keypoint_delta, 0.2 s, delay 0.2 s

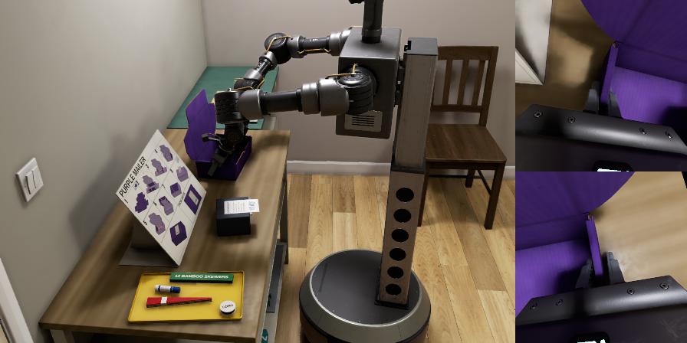R -170 987 1931, -44 88 19, 22 -10 97, 22. L -225 981 1694, -49 87 11, 23 0 97, 9. Base. Camera 1015, -2 50 86, 100 5 0

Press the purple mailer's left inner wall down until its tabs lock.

R499518499494497505496497505 L492523503504500515496500486 B500500500
